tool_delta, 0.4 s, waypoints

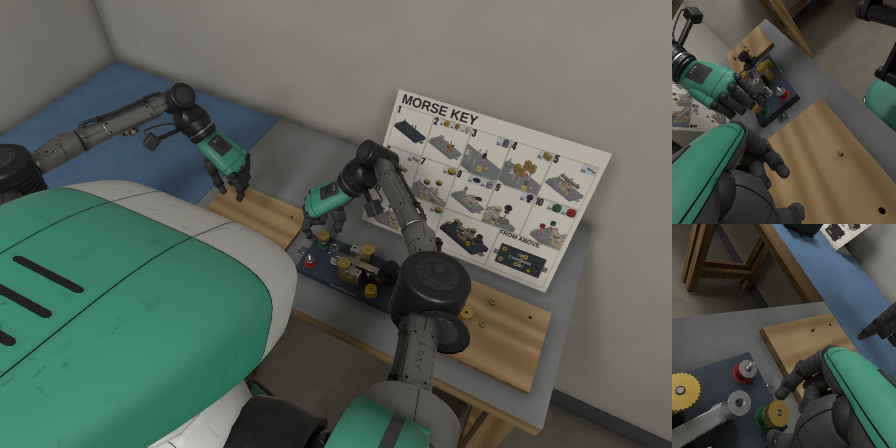R -22 799 642, 0 100 0, -100 0 -9, 17, tips 11 25 124, 19 68 125, 7 45 69, -10 42 61, -22 41 56. L -223 756 721, 0 100 0, -87 0 50, 15, tips 15 -25 124, 15 -68 126, 6 -43 74, -10 -40 66, -21 -39 59. Base. Camera 849, 0 77 64, 100 -1 0

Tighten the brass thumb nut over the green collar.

R500500500500500500483t491513499i510488498m500500500l500500500 L500500500500500500499t500500500i500500500m500500500r500500499l500500500 B500500500
